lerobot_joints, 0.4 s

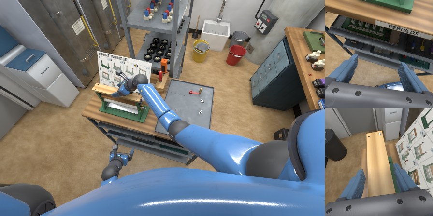R joints -26 32 68 -146 60 -45, 645 184 1098, 34 71 -61, 90 -43 0, 66. L joints 3 -36 108 18 -32 148, 334 193 887, 66 -13 -74, -27 -96 -7, 94. Torso joints 838. Base. Camera 97 -10 1748, 50 -8 -86, -16 -99 0
{"right_j1.pos": -26.3, "right_j2.pos": 32.4, "right_j3.pos": 67.8, "right_j4.pos": -145.7, "right_j5.pos": 59.8, "right_j6.pos": -44.8, "right_grip.pos": 70, "left_j1.pos": 2.9, "left_j2.pos": -36.0, "left_j3.pos": 107.9, "left_j4.pos": 17.7, "left_j5.pos": -31.8, "left_j6.pos": 148.1, "left_grip.pos": 100, "t1.pos": 838.1, "forward.pos": 0.0, "left.pos": 0.0, "turn_left.pos": 0.0}

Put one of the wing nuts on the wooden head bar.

{"right_j1.pos": -20.6, "right_j2.pos": 20.2, "right_j3.pos": 86.3, "right_j4.pos": -137.9, "right_j5.pos": 54.1, "right_j6.pos": -50.3, "right_grip.pos": 70, "left_j1.pos": 2.6, "left_j2.pos": -36.0, "left_j3.pos": 107.9, "left_j4.pos": 17.3, "left_j5.pos": -31.7, "left_j6.pos": 148.7, "left_grip.pos": 100, "t1.pos": 838.0, "forward.pos": 0.0, "left.pos": 0.2, "turn_left.pos": 0.0}
